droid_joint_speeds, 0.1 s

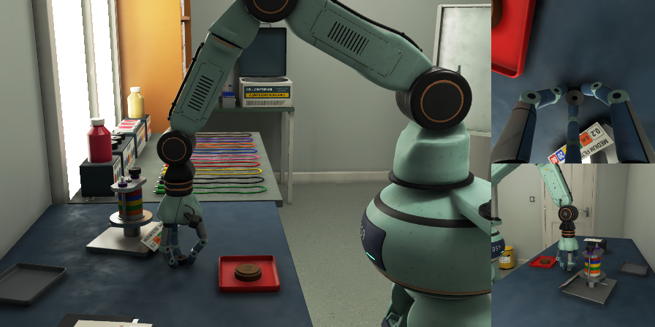R joints 4 49 100 1 26 2, 500 -36 16, 0 0 -100, 99 -12 0, 26, tips 0 -19 147, 20 11 147, -18 11 147. Torso joints 319. Base. Camera 416 1029 516, -5 -96 -26, -100 5 0

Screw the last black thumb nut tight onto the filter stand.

[0.00, -0.14, 0.05, 0.00, 0.09, -0.13, 0.94, 0.000, 0.041, -0.021, -0.055, -0.031, -0.030, 0.057, -0.030, -0.035, 0.000, 0.000, 0.000, 0.00]
